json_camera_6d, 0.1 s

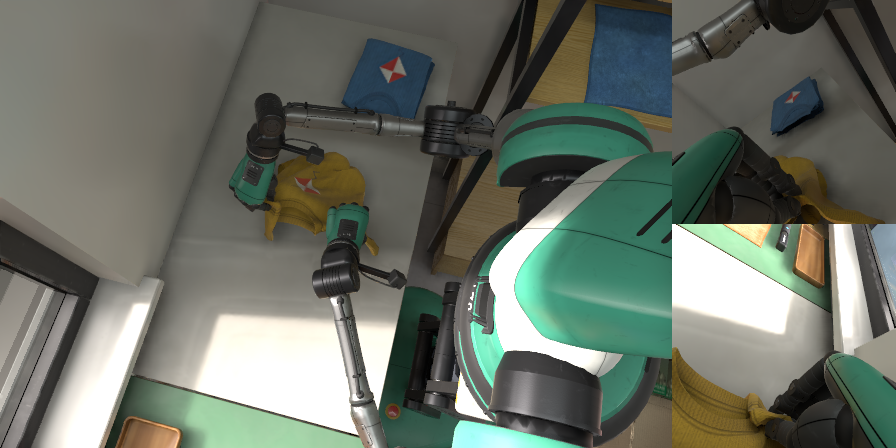R -141 -48 1121, 7 24 97, -50 85 -17, 0, tips 18 41 125, 22 56 127, 4 47 125, -13 47 122, -28 49 109. L 42 6 1107, 5 6 100, -17 98 -5, 0, tips 16 -41 124, 22 -51 126, 4 -48 125, -12 -47 122, -28 -49 109. Base. Camera 1199, 0 -33 -94
{"right": {"position": [-0.141, -0.048, 1.121], "rotation": [0.862, 0.475, -0.176, -0.502, 0.848, -0.170], "gripper": 0.000, "thumb": [0.018, 0.041, 0.125], "index": [0.022, 0.056, 0.127], "middle": [0.004, 0.047, 0.125], "ring": [-0.013, 0.047, 0.122], "little": [-0.028, 0.049, 0.109]}, "left": {"position": [0.042, 0.006, 1.107], "rotation": [0.984, 0.168, -0.056, -0.171, 0.984, -0.052], "gripper": 0.000, "thumb": [0.016, -0.041, 0.124], "index": [0.022, -0.051, 0.126], "middle": [0.004, -0.048, 0.125], "ring": [-0.012, -0.047, 0.122], "little": [-0.028, -0.049, 0.109]}, "base": [0.000, 0.000, 0.000]}

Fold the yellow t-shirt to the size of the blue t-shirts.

{"right": {"position": [-0.147, -0.038, 1.097], "rotation": [0.867, 0.467, -0.175, -0.496, 0.843, -0.210], "gripper": 0.000, "thumb": [0.022, 0.087, 0.095], "index": [0.018, 0.024, 0.111], "middle": [0.005, 0.035, 0.117], "ring": [-0.013, 0.047, 0.121], "little": [-0.028, 0.050, 0.109]}, "left": {"position": [0.042, 0.015, 1.080], "rotation": [0.985, 0.160, -0.057, -0.163, 0.985, -0.056], "gripper": 0.000, "thumb": [0.022, -0.085, 0.095], "index": [0.017, -0.022, 0.110], "middle": [0.005, -0.037, 0.118], "ring": [-0.012, -0.047, 0.122], "little": [-0.028, -0.049, 0.109]}, "base": [0.000, 0.000, 0.000]}
